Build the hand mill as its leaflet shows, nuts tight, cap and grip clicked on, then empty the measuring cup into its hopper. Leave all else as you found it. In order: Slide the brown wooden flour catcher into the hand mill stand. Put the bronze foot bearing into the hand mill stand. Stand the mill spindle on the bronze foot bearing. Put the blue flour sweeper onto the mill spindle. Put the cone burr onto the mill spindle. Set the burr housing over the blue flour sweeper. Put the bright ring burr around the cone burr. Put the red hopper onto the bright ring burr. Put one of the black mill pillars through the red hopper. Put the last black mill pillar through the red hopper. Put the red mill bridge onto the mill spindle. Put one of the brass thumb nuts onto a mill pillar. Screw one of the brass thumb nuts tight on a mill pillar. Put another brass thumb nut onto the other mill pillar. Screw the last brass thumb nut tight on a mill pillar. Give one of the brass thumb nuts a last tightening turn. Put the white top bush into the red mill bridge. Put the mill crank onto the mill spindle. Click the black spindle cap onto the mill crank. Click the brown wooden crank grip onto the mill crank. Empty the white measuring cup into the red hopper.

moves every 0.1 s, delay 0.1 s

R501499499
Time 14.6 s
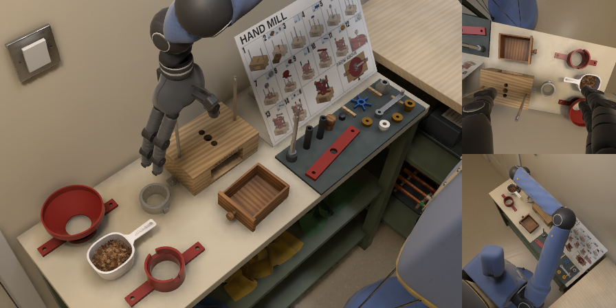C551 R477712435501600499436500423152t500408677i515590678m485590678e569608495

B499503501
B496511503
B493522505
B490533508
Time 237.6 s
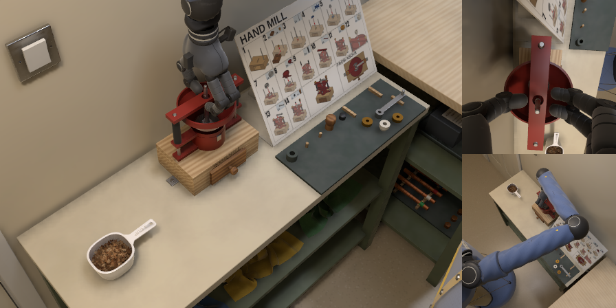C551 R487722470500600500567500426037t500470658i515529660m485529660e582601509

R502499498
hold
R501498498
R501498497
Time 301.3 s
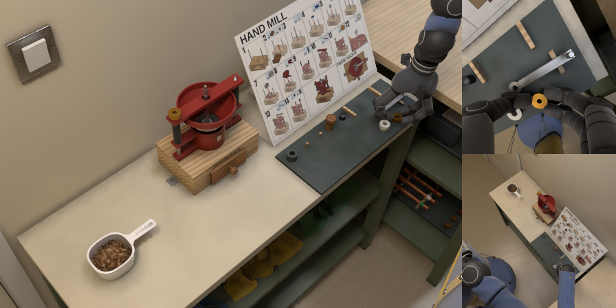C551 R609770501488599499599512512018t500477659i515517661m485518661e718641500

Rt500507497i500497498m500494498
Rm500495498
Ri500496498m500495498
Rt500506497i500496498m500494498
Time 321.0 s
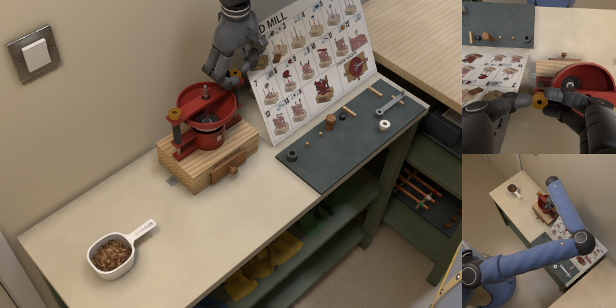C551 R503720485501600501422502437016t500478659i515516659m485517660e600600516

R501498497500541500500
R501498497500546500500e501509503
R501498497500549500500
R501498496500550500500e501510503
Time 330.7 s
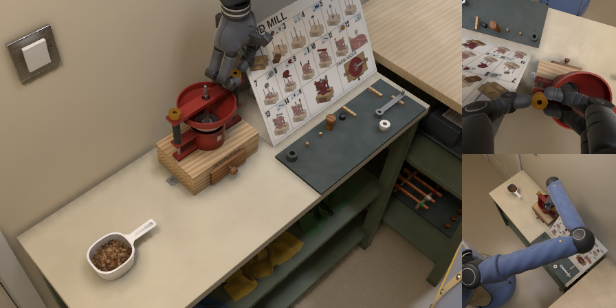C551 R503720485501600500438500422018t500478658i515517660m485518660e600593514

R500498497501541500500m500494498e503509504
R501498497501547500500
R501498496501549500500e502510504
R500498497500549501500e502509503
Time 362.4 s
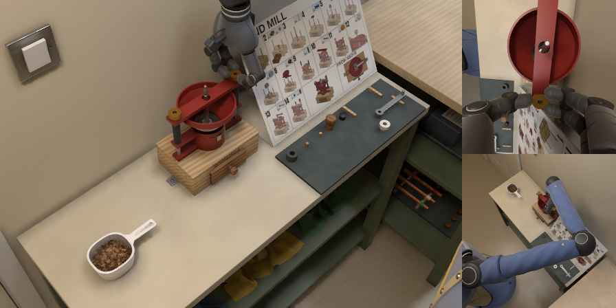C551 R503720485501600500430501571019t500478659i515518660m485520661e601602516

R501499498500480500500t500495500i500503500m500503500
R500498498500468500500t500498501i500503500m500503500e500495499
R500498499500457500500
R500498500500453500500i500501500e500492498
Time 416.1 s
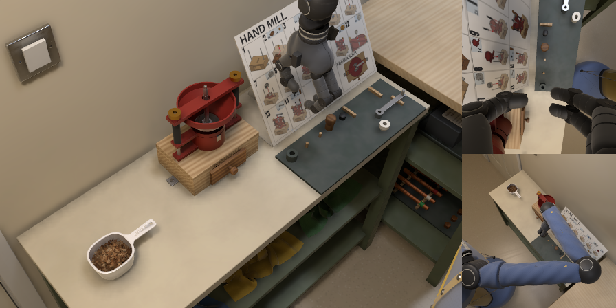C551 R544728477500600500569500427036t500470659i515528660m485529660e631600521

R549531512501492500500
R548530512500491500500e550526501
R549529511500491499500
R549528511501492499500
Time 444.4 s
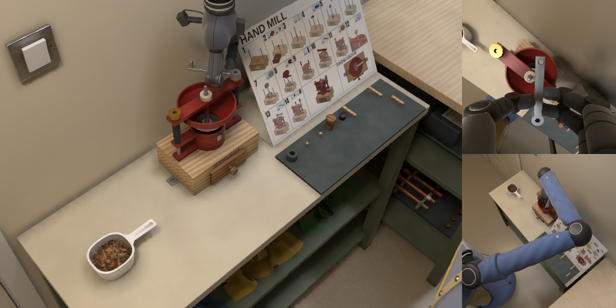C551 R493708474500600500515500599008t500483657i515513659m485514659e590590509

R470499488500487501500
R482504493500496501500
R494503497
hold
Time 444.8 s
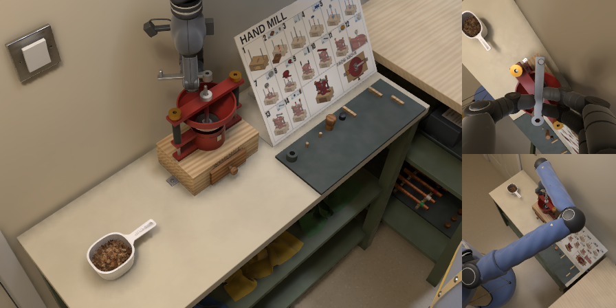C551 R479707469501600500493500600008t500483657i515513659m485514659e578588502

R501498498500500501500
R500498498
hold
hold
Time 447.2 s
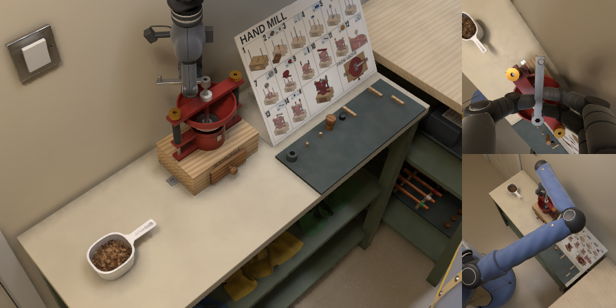C551 R479711470499600501494499600008t500483657i515513659m485514659e578591503

R500500499
R501500499
R501500498
R500500498
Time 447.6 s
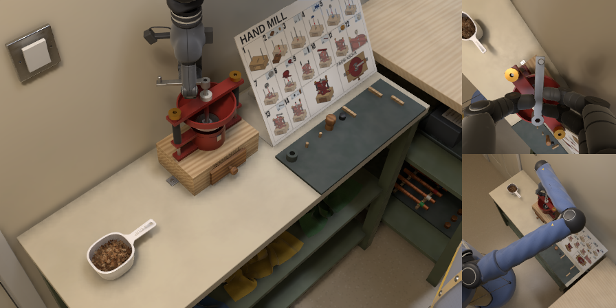C551 R478712470499600501494499600008t500483657i515513659m485514659e577591503

hold
R500500498
R501501498
R501502499
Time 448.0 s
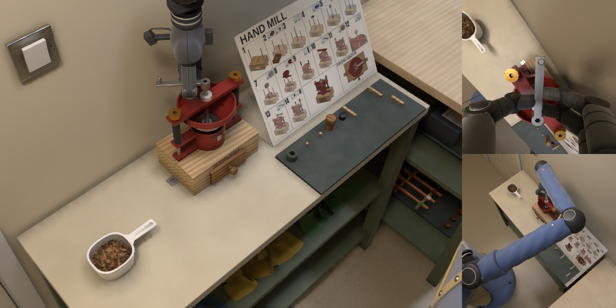C551 R478713470499600501494499600008t500483657i515513659m485514659e577592503

R500502499
R500501499
R501500498
R501500498
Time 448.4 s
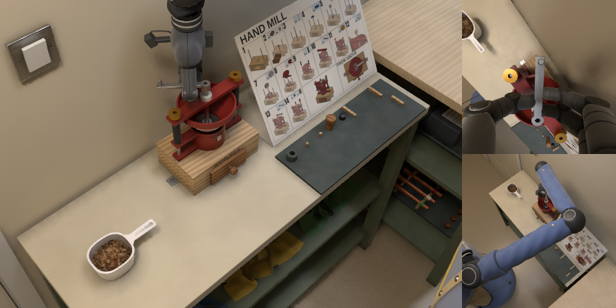C551 R478714470499600501494499600008t500483657i515513659m485514659e577593504

R500500498
R500500499t500513495i500486492m500487494
R500500499
R501500498
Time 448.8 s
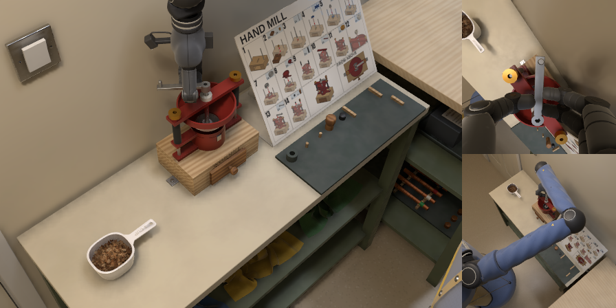C551 R478715470499600501494499600008t500483657i515513659m485514659e577593504

R501501498
hold
R500498499t500514492m500488494
hold
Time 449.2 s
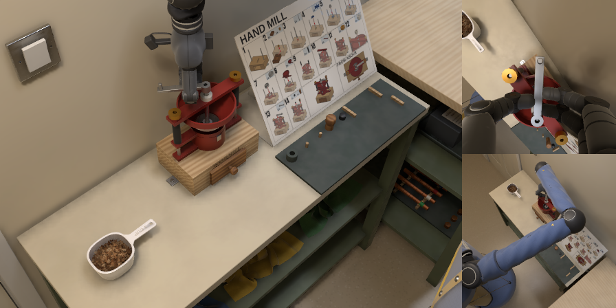C551 R479715470499600501494499600008t500483658i515513660m485513659e576593504

hold
hold
hold
hold
R500497498500499501500
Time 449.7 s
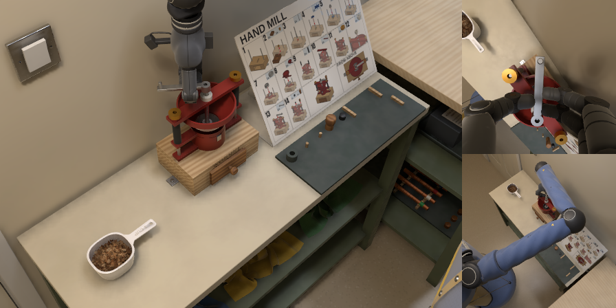C551 R478715470499600501494499600008t500483658i515513660m485513659e576593504

R500495497500498501500
R501495497500497501500
R501497497500495500500
R501498497500495500500
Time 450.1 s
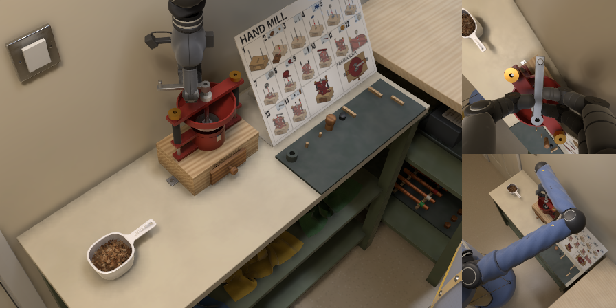C551 R479714470498600501491499600008t500483658i515513659m485514659e577593504

R500498497500496500500
hold
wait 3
R500499498
R500500498
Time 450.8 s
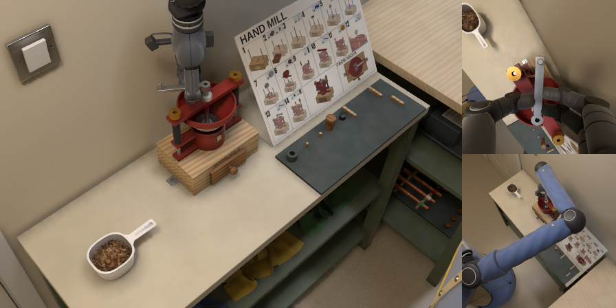C551 R479714469498600500486499599008t500483658i515513659m485514659e577592504

hold
R501500499
R501500499
R501501499
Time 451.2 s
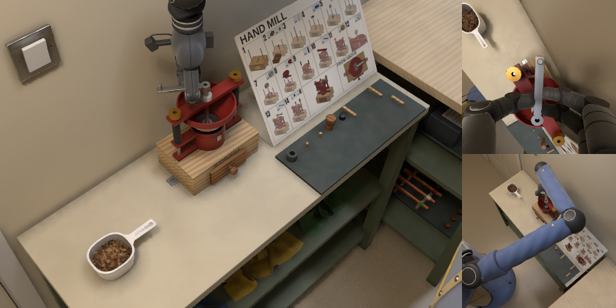C551 R478715469498600500486499599008t500483658i515513659m485514659e577593504

R500500498
R500500498
R500500498
R501501499
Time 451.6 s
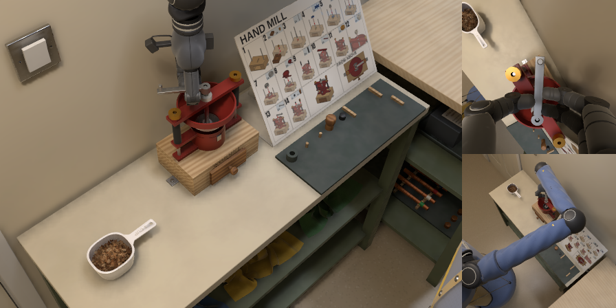C551 R478716469498600500486499599008t500483658i515513659m485514659e577593504

R501502499
R500503499
R500502498
hold
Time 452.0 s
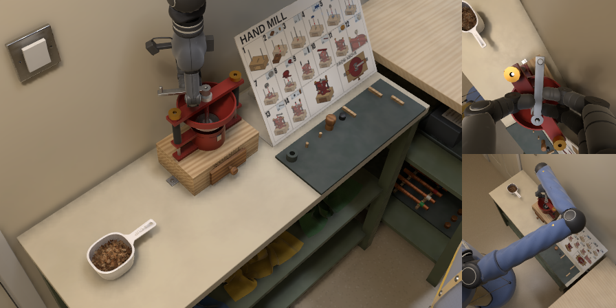C551 R478717469498600500486499599008t500483658i515513659m485514659e577594504

R501499498
R501500499
hold
R500500499
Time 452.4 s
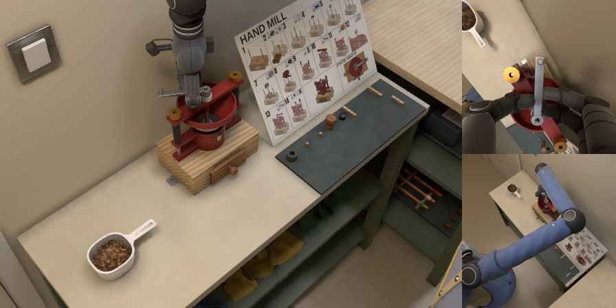C551 R479718469498600500486499599008t500483658i515513659m485514659e576595504

R500500498
R500500498
hold
R500500499
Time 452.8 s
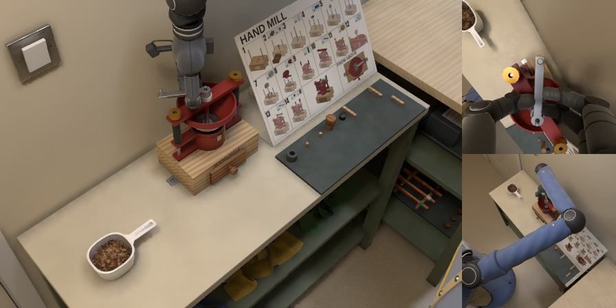C551 R478719469498600500486499599008t500483658i515513659m485514659e576595504

R500498499
hold
hold
hold
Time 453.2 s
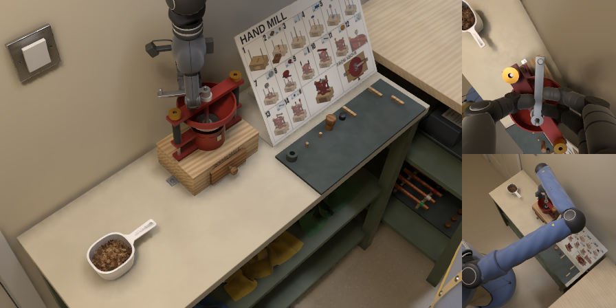C551 R478719469498600500486499599008t500483658i515513659m485513659e576595504

hold
hold
R501500498t500509496i500491495m500492497
Rt500502499i500498499m500498499
Rt500499500i500501500m500501500
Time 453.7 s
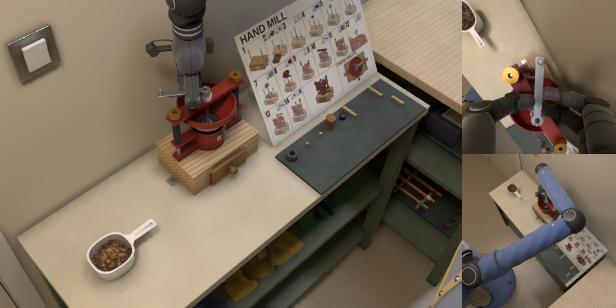C551 R478719469498600500486499599008t500483658i515513660m485514659e576595504

R501499499t500498500i500502500m500502500
R501497499t500497500i500503500m500503500
R501495498t500495501i500506500m500506500
R500493498t500492500i500509500m500508500
R500491498t500495500i500507500
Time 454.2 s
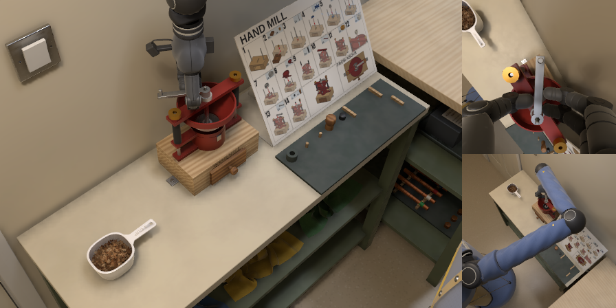C551 R479718469498600500486499599016t500479658i515517660m485518659e577595504

R500488498t500498500m500504501
R500486498
R500487499
R500489499
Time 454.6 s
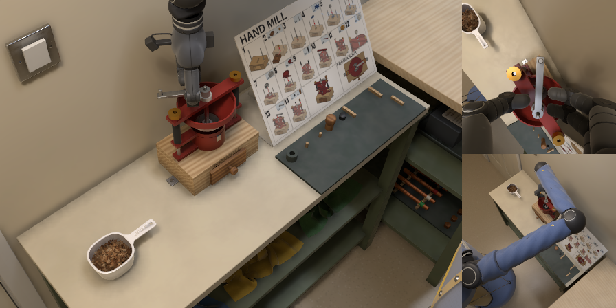C551 R479714469498600500486499599028t500474659i515524660m485524660e577592504

R500493498
hold
hold
R501498499
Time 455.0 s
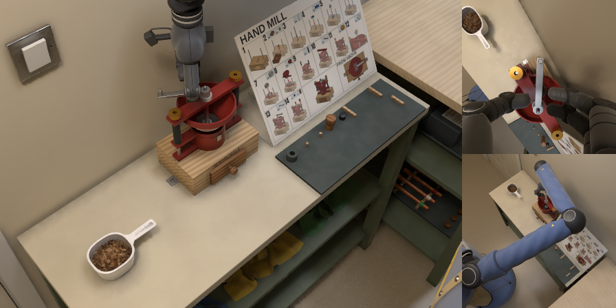C551 R478711469498600500486499599028t500474659i515524660m485524660e578591504

R502498499500501500500t500504500i500496500m500496500
R508495502500507500500t500505499i500498499m500498499
R514492505500513500500t500503500i500497500m500497500
R519491507500521500500t500502499i500498499m500498499
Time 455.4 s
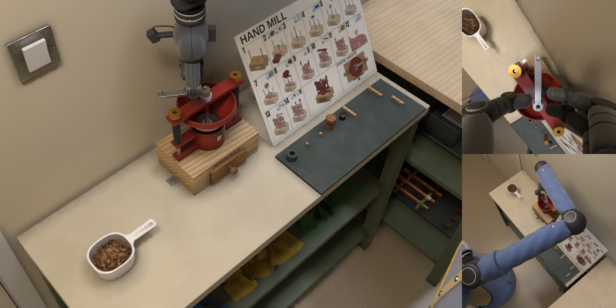C551 R481710470498600500493499600022t500478658i515522660m485522660e579591504

R521492506500528500500t500505497i500496498m500495498e517494506
R523495504500531500500t500500499i500499500m500499500e517488503
R525496504500532500500t500502499i500497499m500497499e520494506
R528499504500532500500t500497502i500501501m500502501
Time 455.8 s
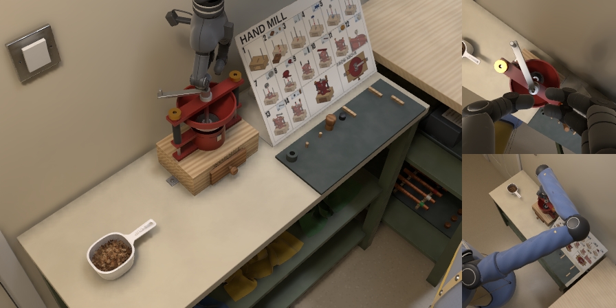C551 R490708473498600501534499594016t500480657i515519659m485519659e587588507

R529501504500532500500t500498502i500501501
R531504504499532500500m500502501
R532505504499532499500
R534507504500532499500e525508510
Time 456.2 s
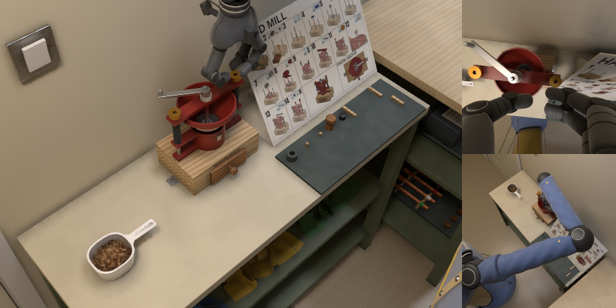C551 R503709475498600501574500567019t500478658i515520660m485520660e599591512

R535510503500532500500e527497506
R536512504500532500500e529499507
R537514506499532500500e532510510
R538518507499532500500
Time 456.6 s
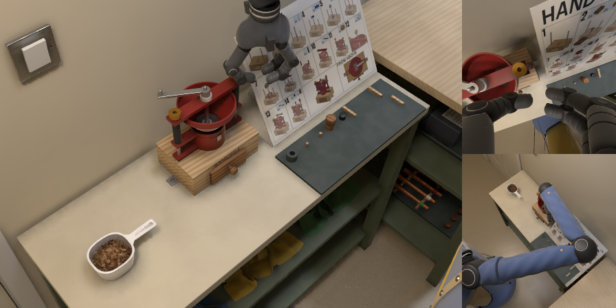C551 R518714477499600502597500525019t500478659i515520660m485520660e611592516

R539520508500532500500
R540523509500533500500
R540525510499532500500e538523509
R540527512499532500500e542529509
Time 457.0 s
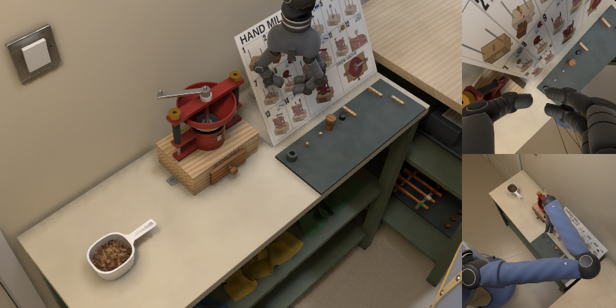C551 R535724482499600501597501476019t500478659i515520660m485520660e627601521

R540529513500532500500e542534508
R540533516500532500500e544534506
R540535518500532500500e544529503
R540538520500530500500e542528500
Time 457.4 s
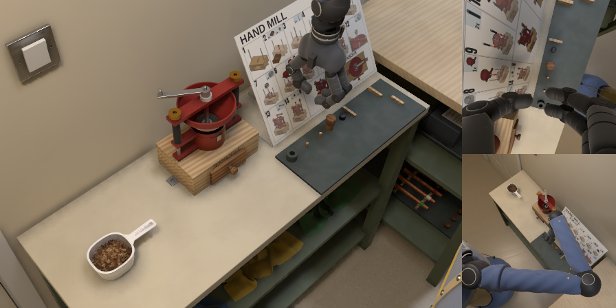C551 R552738488500600500575500434019t500478659i515520660m485520660e645613524

R538539521500527500500e542526499
R535539522500522500500
R531535521501516500500
R523527516501509500500e527520497
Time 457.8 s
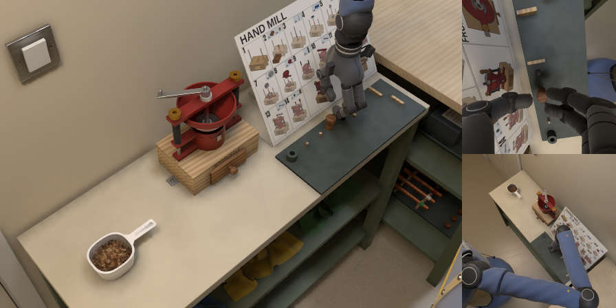C551 R568755498500600500545500411019t500478659i515520660m485520660e661624523

R515517510e521518497
R508508505e512511498
R502502501e506506499
hold
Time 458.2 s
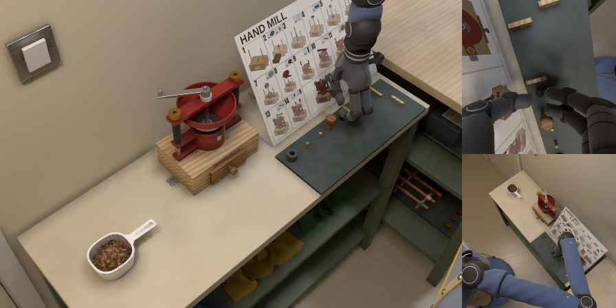C551 R574762502500600500541500409019t500478659i515520660m485520660e669631522

hold
hold
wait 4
R499498498
hold
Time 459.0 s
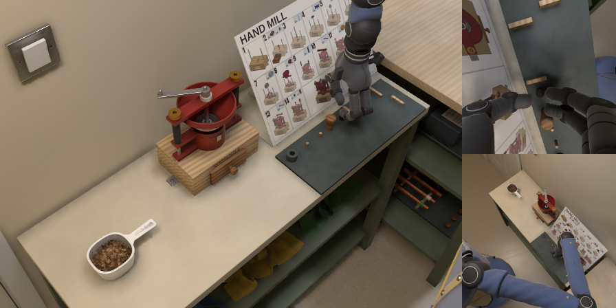C551 R574763502500600500541500409019t500478659i515520660m485520660e670631522

hold
hold
R500506499
R500513499
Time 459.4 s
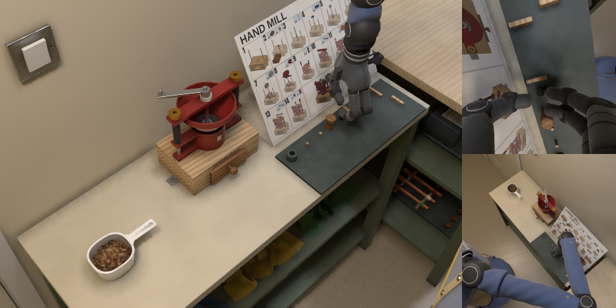C551 R573762502500600500541500409019t500478659i515520660m485520660e669631522

R500515499
R500513500
R500507499e505512500
hold
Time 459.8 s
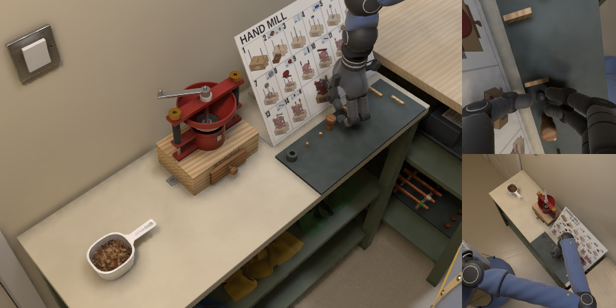C551 R573769503500600500541500409019t500478659i515520660m485520660e667633523

hold
hold
hold
R500499499
hold
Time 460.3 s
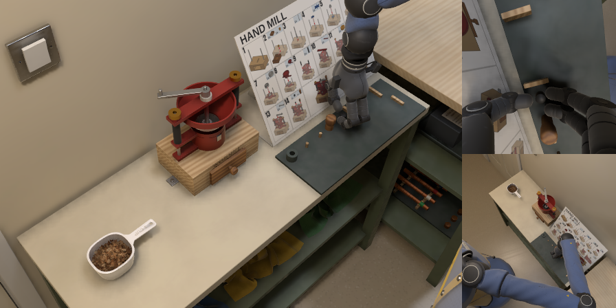C551 R573769502500600500541500409019t500478659i515520660m485520660e668635522

R500500499
R500500499
R500500499
R501500499
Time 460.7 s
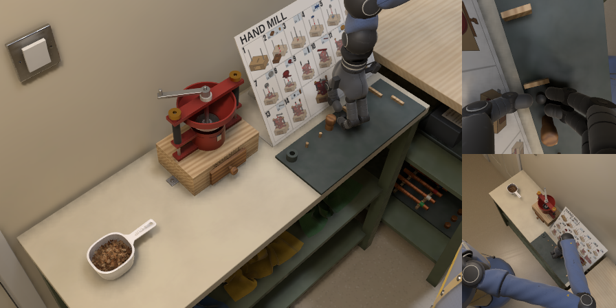C551 R573770503500600500541500409019t500478659i515520660m485520660e668636522

R501500498
R500500498
R500500499
R500501499
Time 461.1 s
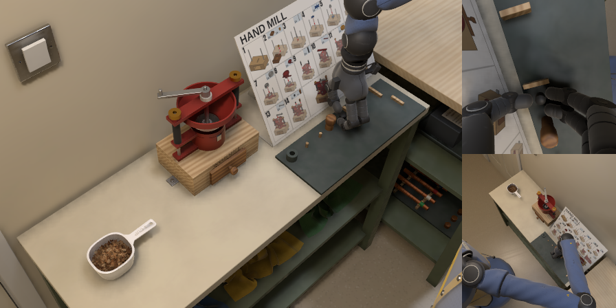C551 R573771502500600500541500409019t500478659i515520660m485520660e667636522

hold
R500498499
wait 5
Rt500502500
Rt500506500i500495500m500495500
hold
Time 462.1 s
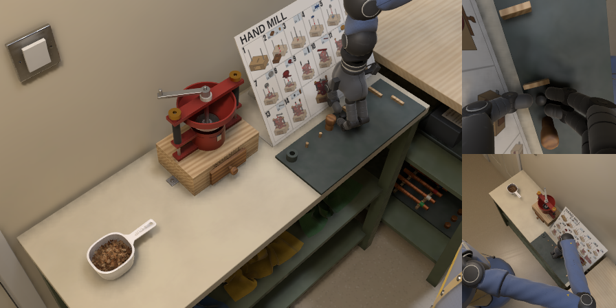C551 R573771502500600500541500409019t500479659i515520660m485520660e667636522

hold
Rt500503500i500495500m500495500
Rt500498500i500501500m500495500
Ri500501500
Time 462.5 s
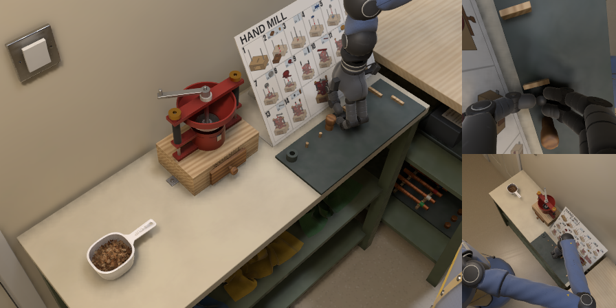C551 R573771502500600500541500409009t500484659i515516660m485515660e667636522

Rm500495501
Rm500495500
Rt500501500i500499500m500500499
Rt500508496i500494497m500496497
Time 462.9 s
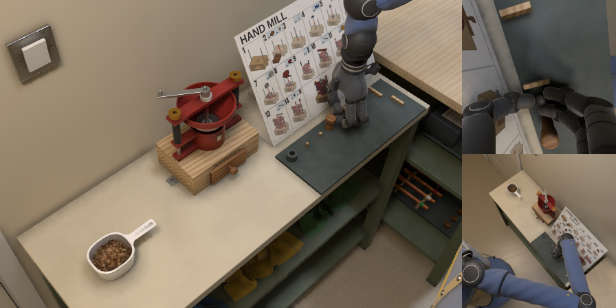C551 R573771502500600500541500409009t500481659i515516660m485510660e667636522

Rt500513493i500490495m500493495
Rt500508496i500494497m500496497
Rt500506497i500492496m500496498
Rt500507497i500490496m500497499
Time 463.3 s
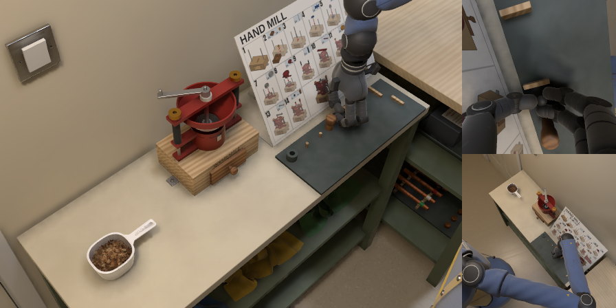C551 R573771502500600500541500409002t500486657i515515660m485506657e667636522

Rt500508496i500490495m500496499
Rt500509495i500489495m500495498
Ri500488495
Rt500510495m500495498
hold
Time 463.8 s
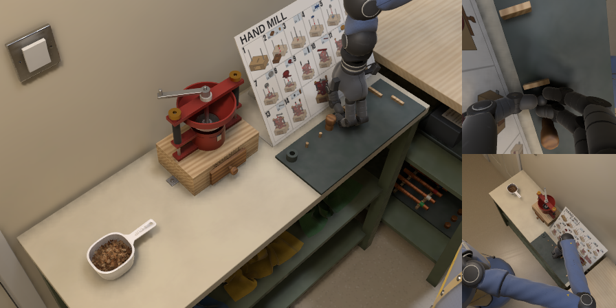C551 R573771502500600500541500409001t500486657i515515660m485505658e667636522

hold
Ri500487493m500497499
hold
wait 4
R501487498
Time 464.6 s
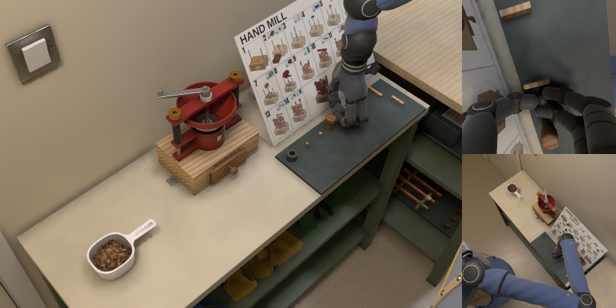C551 R573771502500600500541500409000t500487657i515515660m485503657e667636522

R500473496
R498458490t500510495i500486492
R495449485t500511493i500484491m500496498
R488445482t500513492i500483490m500495497e497483501
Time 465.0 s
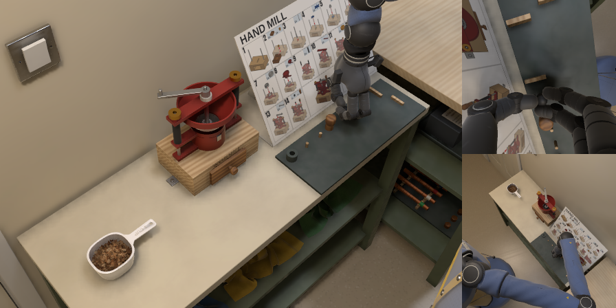C551 R573761501500600500541500409000t500487657i515515660m485503657e671634522

R480445481500499499500t500514492e484480503
R470449480500498499500i500482490m500494498e472478505
R463454480t500514492i500481489m500495498e462478505
R456459481499499499500e455477505
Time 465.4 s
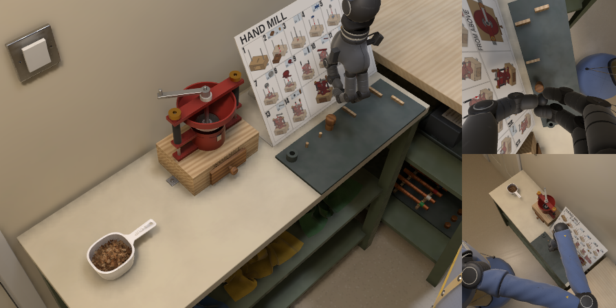C551 R565739494499600501542501409000t500488657i515515660m485502657e665626523

R452464482499499499500e449479503
R448469483t500513492i500482489m500498499e446479501
R446473484500499500500t500509495i500484491m500500501e444477497
R446478484500498500500e444465492
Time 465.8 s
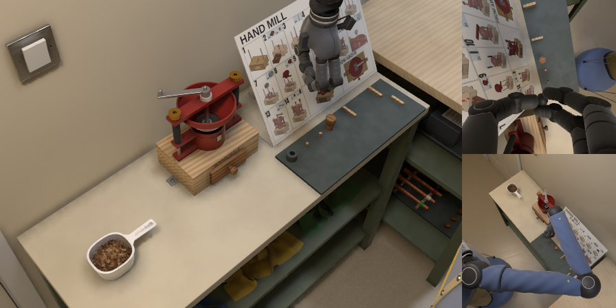C551 R545723487500600500543500410000t500488657i515515660m485501657e642616524

R446480485e444457487
R444481486500499501500t500510495m500499500e447467486
R444482486500499501500t500512493i500482490m500498499e448481486
R444483485t500513492i500481488m500497498e448489485
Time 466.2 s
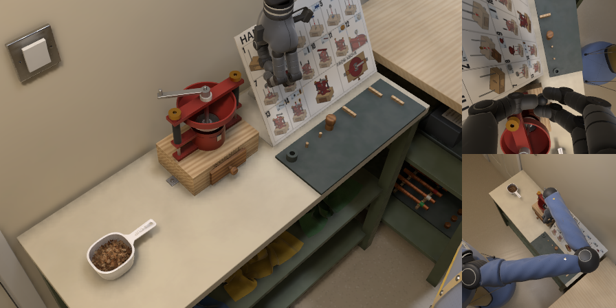C551 R521715481500600500545500411000t500488658i515515660m485502658e617599519

R444482484500499501500e450488483
R447481483500498501500t500510494i500483490m500500501e452477477
R454480483t500509495i500484491e458475476
R468485486t500511494i500483490m500499500e472487484
